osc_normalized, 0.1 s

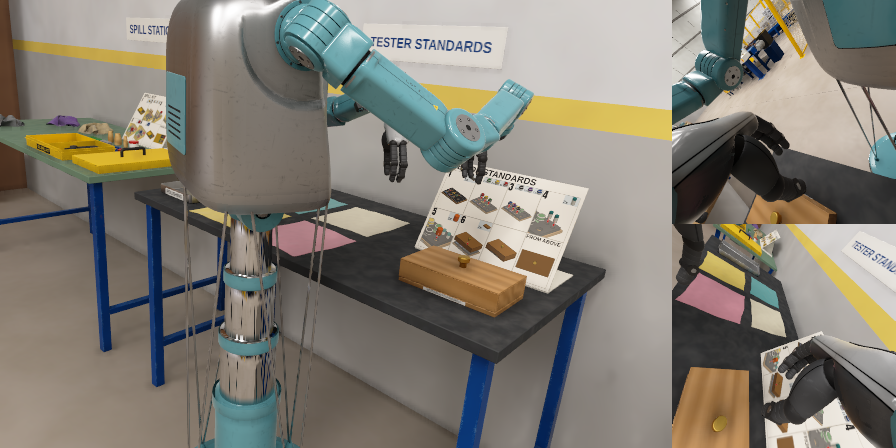R 523 -132 294, 0 0 -100, 30 95 0, 49, tips 15 15 125, 21 79 126, 4 79 126. L 321 -69 292, 0 0 -100, 30 96 0, 50, tips 15 -14 124, 21 -79 125, 4 -79 126. Base. Camera -395 -1106 548, 46 83 -30, 88 -46 8

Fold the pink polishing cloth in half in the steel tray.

[0.000, 0.000, 0.000, 0.000, 0.000, 0.000, -0.03, 0.000, 0.000, 0.000, 0.000, 0.000, 0.000, 0.000, 0.000, 0.000, 0.000, 0.000, 0.000, 0.000, 0.000, 0.000, -0.04, 0.000, 0.000, 0.000, 0.000, 0.000, 0.000, 0.000, 0.000, 0.000, -0.044, 0.047, 0.057]
